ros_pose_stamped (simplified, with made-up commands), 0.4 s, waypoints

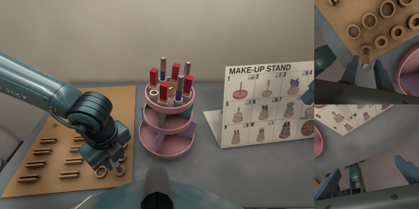R 302 -351 320, -1 -1 -100, -16 -99 1, 110. L 286 122 97, 0 0 -100, 77 -64 0, 32. Base. Camera 111 0 498, 71 0 -70, 0 -100 0
right_pose: {position: {x: 0.3017, y: -0.3507, z: 0.3196}, orientation: {x: 0.997, y: -0.078, z: -0.004, w: 0.005}}
right_gripper: {position: 0.1100}
left_pose: {position: {x: 0.2855, y: 0.1217, z: 0.0967}, orientation: {x: -0.906, y: -0.424, z: -0.003, w: 0.000}}
left_gripper: {position: 0.0320}
base: {forward: 0.0000, left: 0.0000, turn_left: 0.000}

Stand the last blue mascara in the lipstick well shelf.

right_pose: {position: {x: 0.3019, y: -0.3509, z: 0.3193}, orientation: {x: 0.997, y: -0.078, z: -0.004, w: 0.005}}
left_pose: {position: {x: 0.2847, y: 0.1216, z: 0.0967}, orientation: {x: -0.907, y: -0.420, z: -0.001, w: 0.004}}
left_gripper: {position: 0.0000}
base: {forward: 0.0001, left: -0.0001, turn_left: 0.000}
